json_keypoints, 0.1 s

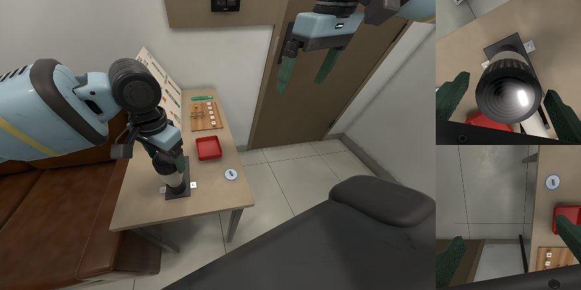R 434 -344 1109, 0 0 -100, 0 100 0, 110. L 474 4 940, 0 1 -100, 79 61 1, 92. Base. Head -23 48. Camera 203 -31 1261, 62 -27 -74, -40 -92 0
{"right": {"points": [434.2, -344.6, 1229.4, 434.4, -409.4, 1109.3, 434.5, -279.4, 1109.5]}, "left": {"points": [474.4, 2.6, 1060.2, 518.6, 38.2, 940.5, 429.9, -30.2, 939.9]}, "base": [0.0, 0.0, 0.000], "head": [-0.407, 0.831]}

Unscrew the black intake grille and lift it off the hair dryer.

{"right": {"points": [434.2, -344.6, 1229.3, 434.4, -409.4, 1109.2, 434.4, -279.4, 1109.4]}, "left": {"points": [474.4, 2.7, 1061.2, 502.7, 26.0, 941.4, 445.7, -18.0, 941.0]}, "base": [0.0, -0.1, 0.000]}
